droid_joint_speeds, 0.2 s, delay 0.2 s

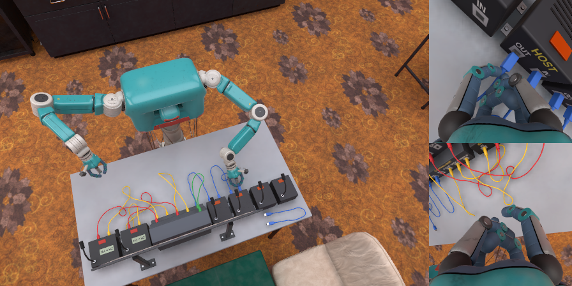R joints 87 118 -78 130 -72 63 6, 357 -412 291, 38 18 -91, -82 -38 -42, 0, tips 0 18 95, 11 0 123, 0 -16 67, -12 0 123. L joints 58 51 -76 101 -150 69 76, 552 260 33, 61 14 -78, 79 -6 61, 0, tips 0 -18 95, 7 0 121, 0 16 67, -7 0 120. Torso joints 502. Base. Camera 1049 -81 1659, -44 16 -88, 33 94 1

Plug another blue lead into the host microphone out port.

[0.00, -0.01, 0.00, -0.01, 0.00, 0.00, 0.00, 1.00, 0.000, 0.000, 0.000, 0.000, 0.000, 0.000, 0.000, 0.000, 0.000, 0.000, 0.000, 0.000, 0.03, -0.05, 0.01, -0.16, 0.05, -0.07, -0.08, 1.00, 0.000, 0.000, 0.000, 0.000, 0.000, 0.000, 0.000, 0.000, 0.000, 0.000, 0.000, 0.000, 0.000, 0.000, 0.000, 0.00]
